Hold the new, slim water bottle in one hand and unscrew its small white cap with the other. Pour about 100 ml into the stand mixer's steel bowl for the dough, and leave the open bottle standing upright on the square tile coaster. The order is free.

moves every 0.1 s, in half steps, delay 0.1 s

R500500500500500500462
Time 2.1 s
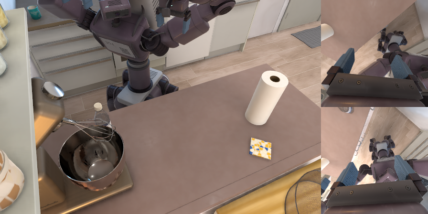C548 R425592462500600499412500548094e368587513 L514608450500600499412500547094e569606500

R496512504500504500500 L490506494e500504487
R492530511500508500500 L474514484499500503500e501510462
R483556515500514500500 L453526468495498509500e506524430
R478576520500522500500 L433538455491494518500e504532422
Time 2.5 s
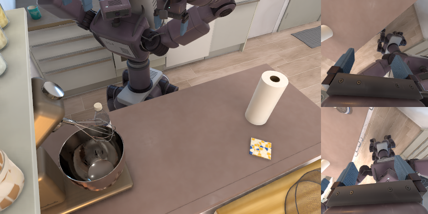C548 R424598464500600499415500553078e363588514 L509611446498600498412499547094e570608493

R479590521500528500500 L422550447486492525500e503530434
R480594519502530499500 L419556444481492529500e503528452
R485590514502532499500 L421562443476494532500e509530460
R490586507502534499500 L426568445473498531500e511536463
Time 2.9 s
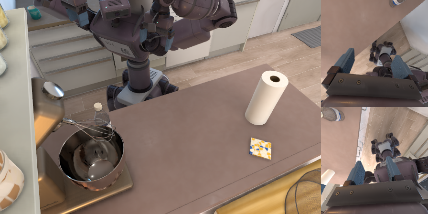C548 R420617468500600500428500569056e352592517 L493622435480597485411488543094e571614482

R496578497500534500500 L431572447470502530500e512534474
R500572491500534500500 L438574451469504528500e511528486
R505562487500534500500e493524477 L444574454469508528500e511518499
R512552483500534500500e497528468 L451572460470510526500e510510506
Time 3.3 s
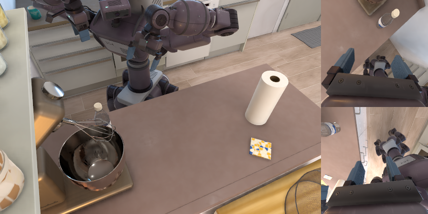C548 R420632466500600500447500585056e348596515 L480637424461586467415480549094e573620478

R514546475500532500500e509520469 L457574463469514524500
R516538470500530500500e519504480 L461574466468516520500
R521530470500530500500e523502480 L467570469468518520500
R523522469500530500500e526500480 L472566474469520520500
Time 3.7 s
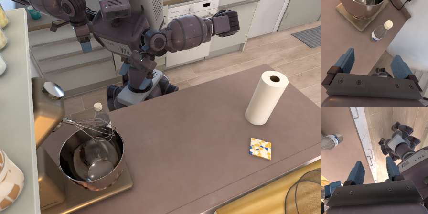C548 R423640461500600500467500594056e351598510 L472652417445570455424480562094e574621478

R523520466500528500500 L473566478471524519500
R523514464500528500500 L474564479472526516500
R525510465500526500500e524516468 L478562482472526516500
R523506466500526500500e523520466 L479558484474528515500
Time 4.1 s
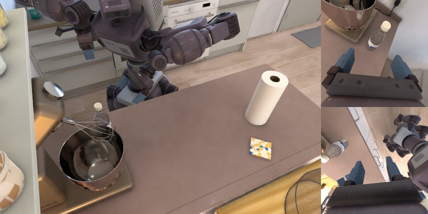C548 R428643454500600500487500599056e358599505 L467665412430554453438487578094e573623474

R519506471500520500500 L483546488481524512500
R511500481500512500500 L490528494488514508500
R507498492498506501500 L496514500491508504500
R505498493498506501500 L496512500495508503500
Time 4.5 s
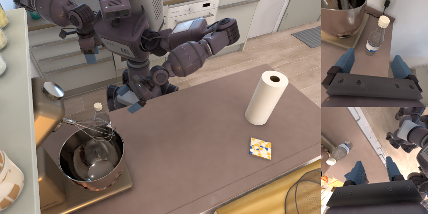C548 R431643450500600500497500600056e361601501 L464672411421544458449492586094e573626470

R506502490500506500500 L496514496495508503500
R506502490500506500500 L496514493495506503500
R505498493500506500500 L497510495495506503500e490490494
R505496493 L496508497496506504500e479474495
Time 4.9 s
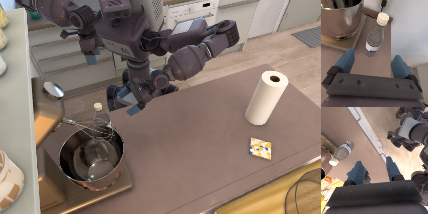C548 R432643448500600500502500600056e363601500 L463675409418541460454494589094e572626468

R509498487500508500500 L493520495494510505500e477478485
R515500477500514500500 L485534492488518508500e480504468
R520496472500518500500 L485540492488520508500e490528462
R520494477500516500500 L488536493492514506500
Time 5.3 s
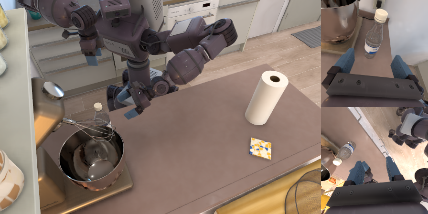C548 R435643444500600500510500599056e367601498 L461681408413536467464499593094e568626463

R513494485500512500500 L491522495496506502500
L495510498
hold
L500500500500500500500
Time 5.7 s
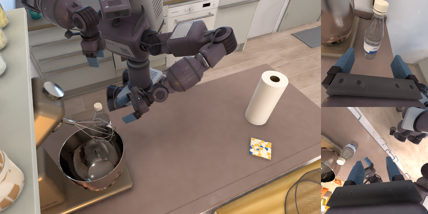C548 R436642442500600500515500599056e370601498 L460684408411534469467500594094e568631460

R500500500
L494502496500500500484
L479508490
L470512488
L469514486
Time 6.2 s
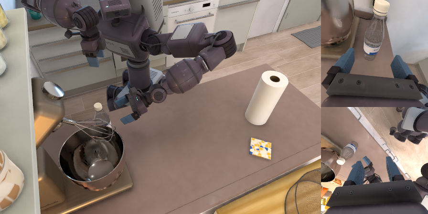C548 R436642442500600500515500599056e370601498 L456686406411534469467500594090e569637456

L471510486
L470510488
L467510487
L458516483500502500500
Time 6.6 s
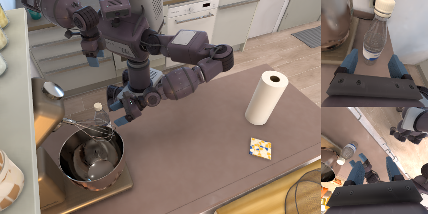C548 R436642442500600500515500599056e370601498 L450688403411534469467500594078e568649450

L446518477e463544452
L445518478e459538453
L448512481
L462512487
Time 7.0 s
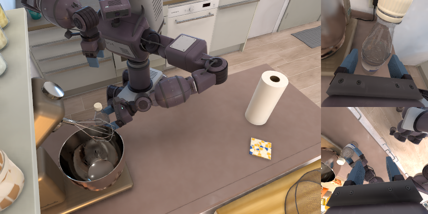C548 R436642442500600500515500599056e370601498 L439691399411534469467500595078e560659441

L478508491
L488504495
L495500498
L500498500
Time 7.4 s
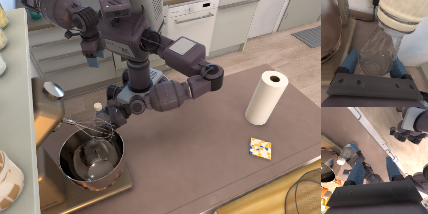C548 R436642442500600500515500599056e370601498 L436693398411534469467500594078e558662439

hold
R500500500500502500500 L500500500500500500495
R500500500500522500500
R500500500500546500500 L500500500500500500495
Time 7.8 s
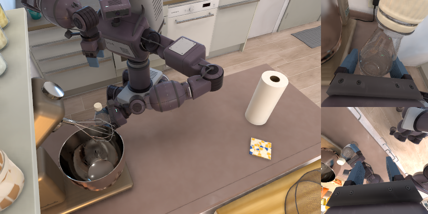C548 R436642442500600500521500598056e370600498 L436692398411534469467500594073e558662439

R500500500500572500500 L500500500500500500495
R500500500500590500500
R500500500498600501500e519468524 L500500500500500500495
R500500500498602501500
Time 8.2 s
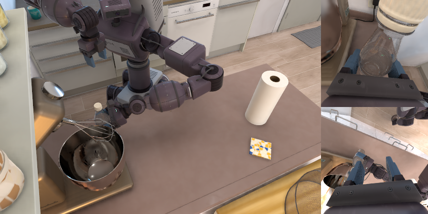C548 R436642442500600500572500570056e373596501 L436693398411534469467500594063e558663438

R500498500500600500500e511484513 L501500502500500500495
R500498500500598500500
R500500500500596500500e500500500 L500500500
R501500502500596500500e494506496
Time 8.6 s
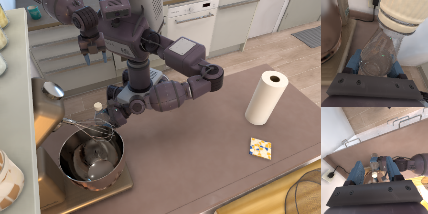C548 R436642442500600500600500507056e375593503 L436693398411534469467500594062e558663438

R500502500500596500500e498506492 L500500500500500500495
R499500498501598502500e501502497 L499500498500500500504
R503498501501598502500e502498504
R500502500500598500500e499502498
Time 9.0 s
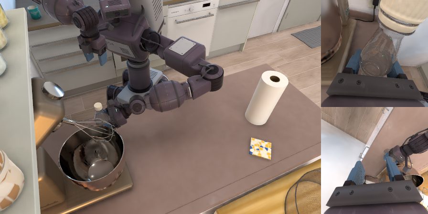C548 R437642442500600500582500442056e374594503 L436693398411534469467500594061e558663438

R496502497500588500500e494506496
R499498498500574500500e488516488
R501498502500552500500e486520485 L501500502
R500502500500526500500
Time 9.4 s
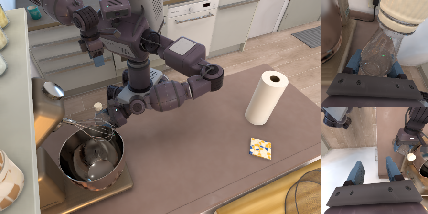C548 R436642442500600500541500409056e372596501 L436693398411534469467500594061e558662439

hold
hold
hold
R500500500500506500500e500504496 L500486500
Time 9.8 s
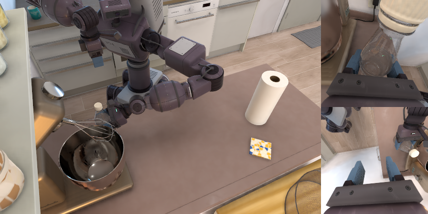C548 R436642442500600500538500408056e372597501 L436693398411534469467500594061e558662438

R501500497500512500500e500508491 L500472500
R501498497500518500500e496512491 L500450500
R502496499500522500500 L501438502
R502500499501522502500e501508493 L501446502
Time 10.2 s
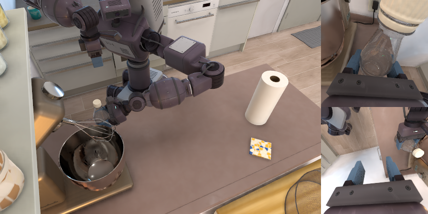C548 R437642442500600500527500404056e372598499 L437684398411534469467500594061e558657439

R503500496500516500500 L499456498
R504500498500508500500 L501476502
hold
hold
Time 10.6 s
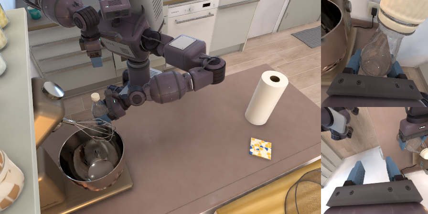C548 R437642441500600500520500402056e372599499 L436679398411534469467500594061e558653440

hold
R500500500500508500500 L499492516
R500498500500516500500 L497486535500502500500
R502498499500524500500 L493490555500510500500
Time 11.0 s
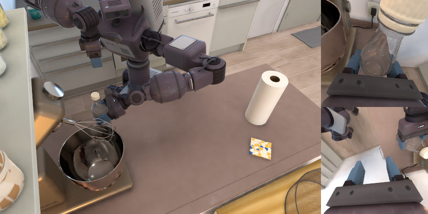C548 R437642441500600500515500401056e372598499 L436678401411534470468500595061e559653440

R504498496500532500500 L488498566500516500500
R506500495500536500500 L484508577500520500500
R504498496500538500500 L483512582500522500500
R503498496500538500500 L489514590500522500500
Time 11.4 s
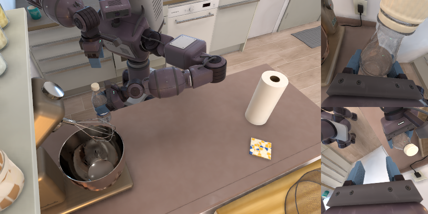C548 R438642440500600500490500400056e375597500 L433679416408534481480500598061e559653441

R504498496500538500500 L497510593498520501500
R504498496500534500500 L509502587500516500500
R504498496498528501500 L516492577500514500500
R501498497500518500500 L516488559
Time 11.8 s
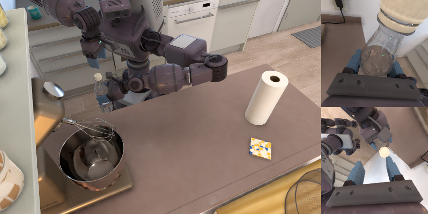C548 R439641439500600500467500406056e377595500 L434680433406534493492500600061e562650443

R500500500500512500500 L513488540
L507494519
hold
R500498500 L500498500
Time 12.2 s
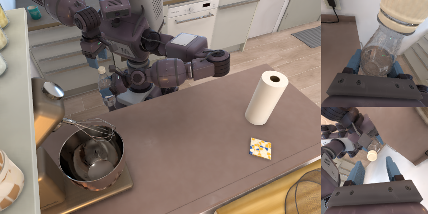C548 R439641439500600500462500408056e378595501 L435678438406534494493500600061e564649446

hold
hold
R501508502500500500495
R502518504
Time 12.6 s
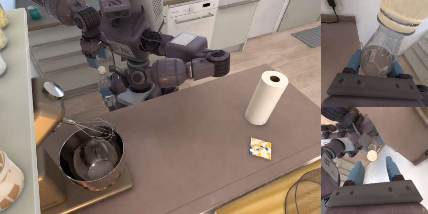C548 R439641439500600500462500408056e378595501 L435678438406534494493500600061e564648446

R501530506500500500495
R502536508500500500495
R501538506500500500495
R500534504
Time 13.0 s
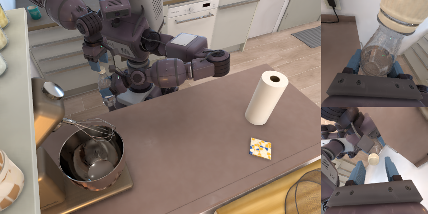C548 R439648440500600500462500408051e376596500 L435678438406534494493500600061e564648446

R501528502500500500495
R501518502
R501510502500500500496
hold
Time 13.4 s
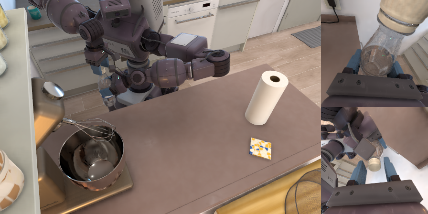C548 R439653440500600500462500408046e376597499 L435678438406534494493500600061e564648446

hold
hold
hold
hold
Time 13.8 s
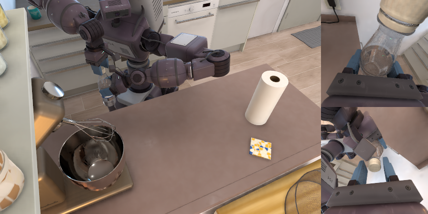C548 R439653440500600500462500408042e376597499 L435678438406534494493500600061e564648446

R500500500500500500460
R500500500500500500460
R500500500500500500470
hold
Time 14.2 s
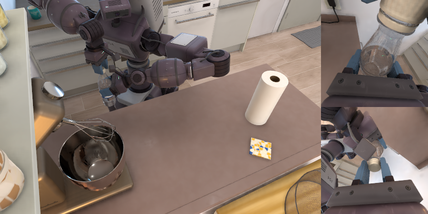C548 R439653440500600500462500408030e376597499 L435678438406534494493500600061e564648446

hold
hold
R500500500500482500500
R500500500500462500500
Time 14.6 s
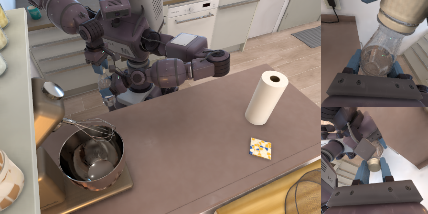C548 R439653440500600500465500406030e375598499 L435678438406534493493500600061e564648446

R500500500500440500500
R500500500500424500500
R501500502500408500500 L499498503500502500500
R500500500500398500500
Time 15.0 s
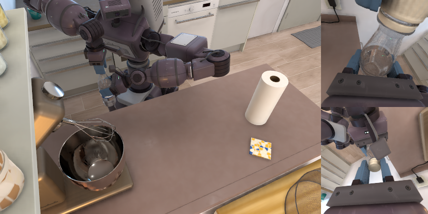C548 R439653440500600500516500401030e372602496 L435678438406534494493500600061e563648446

R500500500500392500500
R500500500502390499500
R500500500500390500500 L501498502
R500500500499390498500
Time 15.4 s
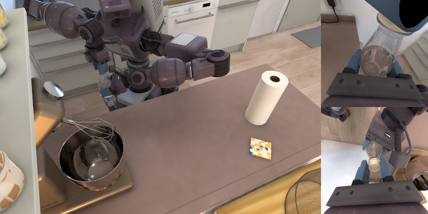C548 R439652440500600500580500440030e369609492 L435678438406534494493499600061e563648446

R500500500499390498500
R500500500500392500500
R500500500500392500500e496524487
R500500500500390500500
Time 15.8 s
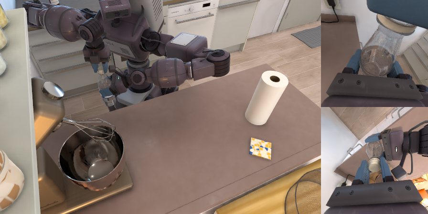C548 R439652440500600500599500512030e367615488 L435678438406534494493499600061e563648446

R500500500502390499500
R500500500500390500500
R502502499500392500500
R501500502500390500500
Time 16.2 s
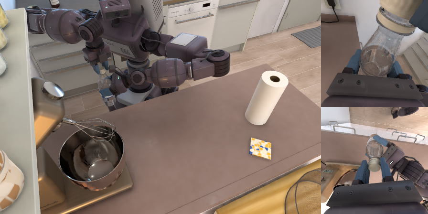C548 R439652440500600500562500578030e366621485 L435678438406534494494500600061e564648446

R500500500502390499500e500520491
R500500500502390499500
R500502500500392500500
R501502502500392500500
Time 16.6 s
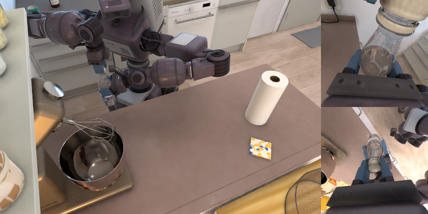C548 R439652440500600500490500599030e367626483 L435678438406534494494500600061e563648446

R500502500502390499500
R500500500502390499500
R501500502500390500500
R501500502500390500500e501508497
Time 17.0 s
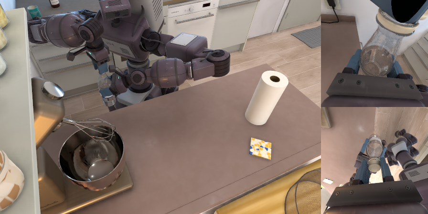C548 R439652440500600500423500564030e367631481 L435678438406534494494500600061e563648446

R501502502500392500500e500490504
R501502502502396499500
R499500503500396500500
R500502500500398500500e500496500
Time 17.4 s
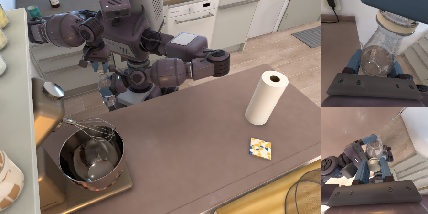C548 R439652440500600500400500495030e367631481 L435678438406534494494501600061e563648446

R499498498500428500500e498474510
R501490502500468500500
Re500478509
R498496501
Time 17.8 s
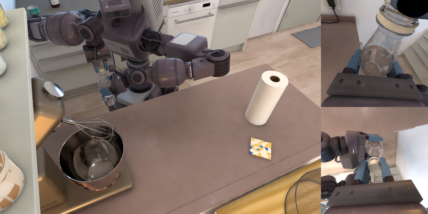C548 R439651441500600500407500463030e367626483 L435678439406534494494500600061e563648446

hold
hold
hold
hold
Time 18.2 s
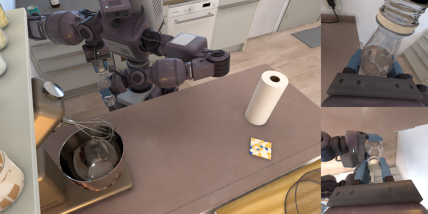C548 R439650440500600500407500463030e367626483 L435678438406534494494500600061e563648446

R499482498500502500500e505480506
R496464497500504500500e508458516 L500502496502498499500
R491452495500510500500e507456519 L504510480507492496500
R483464493500518500500 L506524462515486490500
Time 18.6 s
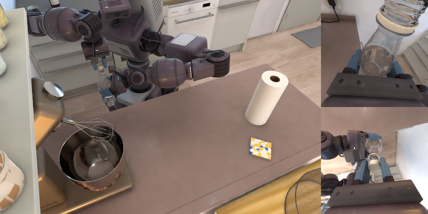C548 R438645440500600500406500466030e368620486 L435679437407535493491498600061e563649445

R472490485500524500500 L507532447524482486500
R467514478500526500500 L507530441528482484500
R465532479500524500500 L508518445530480483500
R466544477500524500500 L507510447530480485500
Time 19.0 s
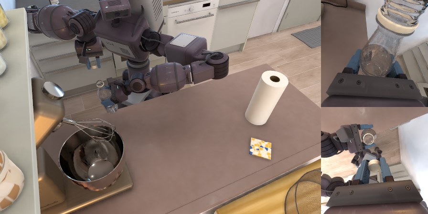C548 R432646436500600500401500483030e365620487 L437685426412547489477481596061e562650444

R463562474500524500500 L507504450531482487500
R460574469500524500500 L504500449532482489500
R460584469500524500500 L503492452532482489500e485498487
R462586468500522500500 L504486454532482489500
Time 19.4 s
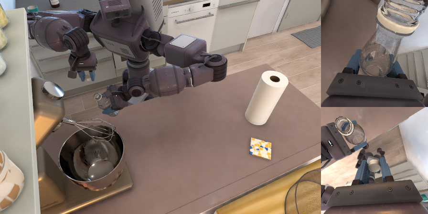C548 R424660430500600500400500500030e359628485 L438686415418557489463462585061e559651441

R461592466498522501500 L503478456533482490500
R461600461498522501500 L503478456535482489500
R462602459500522500500 L501472457534484492500
R467598460500522500500e492548488 L503466461533484495500
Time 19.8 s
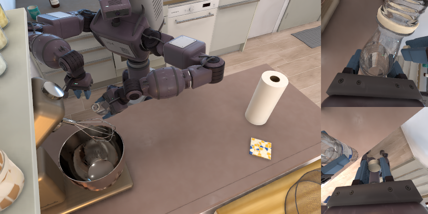C548 R416681422500600500401500516030e355639484 L439681406423564495450446568061e556652438

R472594461500520500500e498544487 L504460462531484496500
R473594460498518501500e505548487 L502458463531484496500
R475588459500516500500 L498458465531486496500
R479578461500514500500 L498456470528486497500
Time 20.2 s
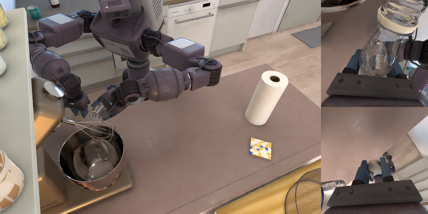C548 R411700414500600501404500529030e356649481 L439673399425566501442434549061e551652435

R484566463498510501500 L499458476524488499500
R486560467498506501500 L500462478522490500500
R490546471500504500500 L499468480520492499500
R493536477 L499472485515492499500
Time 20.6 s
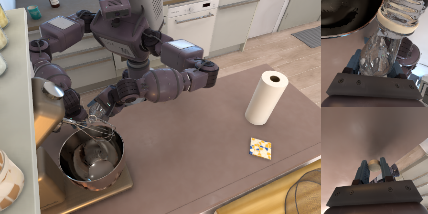C548 R408712407500600501406500534030e360657478 L439666394425566506439428533061e548652432

R497526481 L499478489511494499500
R496520488 L501482493509496500500
R499510494 L500490496
R499504498
